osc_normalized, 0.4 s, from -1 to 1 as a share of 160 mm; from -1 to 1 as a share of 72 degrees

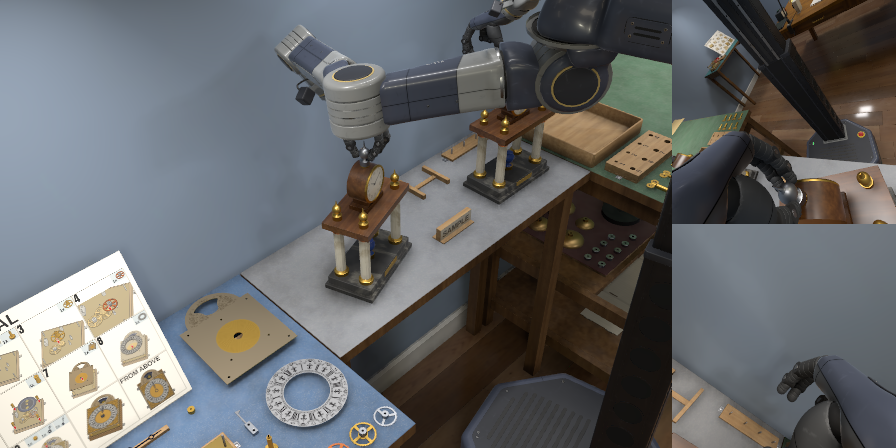R 448 -280 1134, 0 0 -100, 98 -18 0, 56, tips 15 11 125, 24 82 125, 6 82 125, -10 40 66, -22 39 59. L 462 190 1132, 0 0 -100, 89 46 0, 16, tips 15 -31 124, 24 -62 125, 6 -62 125, -10 -43 56, -22 -42 51. Base. Camera -210 1108 1889, 49 -60 -63, -80 -59 -7

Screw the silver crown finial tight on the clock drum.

[0.002, -0.002, -0.001, 0.000, 0.000, 0.000, -0.18, 0.000, 0.000, 0.000, 0.000, 0.000, 0.000, 0.000, 0.000, 0.000, 0.000, 0.000, 0.000, 0.000, 0.000, 0.000, 0.000, 0.005, 0.004, -0.001, -0.006, 0.305, 0.58, -0.003, 0.067, 0.014, 0.005, -0.049, 0.010, 0.001, -0.038, 0.008, 0.000, 0.000, 0.000, 0.000, 0.000, 0.000, 0.000, 0.000, 0.000]
